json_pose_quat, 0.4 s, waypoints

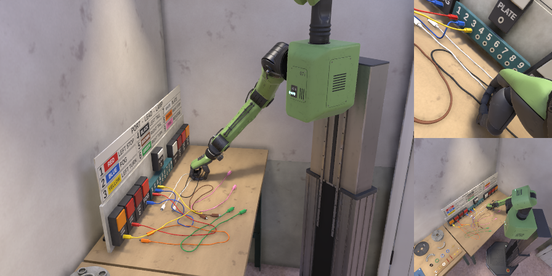R 245 -526 -4, 2 -4 -100, 86 -51 4, 0, tips 18 38 107, 19 52 108, 6 43 74, -10 40 66. Base. Camera 946 893 877, -43 -81 -39, -87 49 -4
{"arm": {"position": [0.245, -0.526, -0.004], "rotation": [0.022, 0.870, 0.492, 0.000], "gripper": 0.000, "thumb": [0.018, 0.038, 0.107], "index": [0.019, 0.052, 0.108], "middle": [0.006, 0.043, 0.074], "ring": [-0.010, 0.040, 0.066]}, "base": [0.000, 0.000, 0.000]}

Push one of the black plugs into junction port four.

{"arm": {"position": [0.244, -0.526, -0.006], "rotation": [0.017, 0.869, 0.495, 0.003], "thumb": [0.018, 0.042, 0.105], "index": [0.019, 0.048, 0.107], "middle": [0.006, 0.043, 0.075]}}
